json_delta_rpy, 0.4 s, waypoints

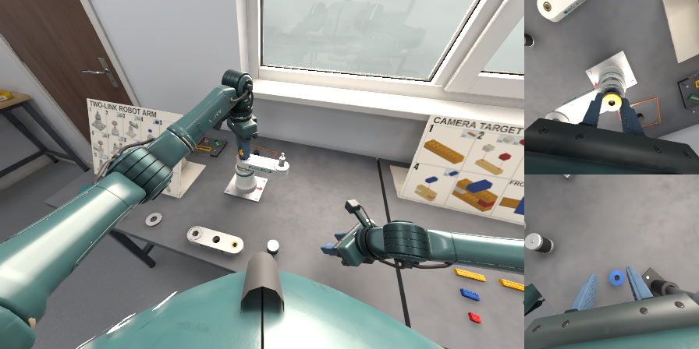R 340 -199 47, 39 28 -88, 61 -79 2, 51. L 591 61 178, 0 0 -100, 85 52 0, 31. Base. Head 0 45. Camera 110 0 552, 71 0 -71, 0 -100 0

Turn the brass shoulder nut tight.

{"right": {"position": {"x": 0.3, "y": 0.1, "z": 0.2}}, "left": {"rotation": {"roll": 0.0, "pitch": 0.0, "yaw": -22.7}, "grip": 0.19}, "base": {"forward": -0.1, "left": 0.1, "turn_left": 0.0}}
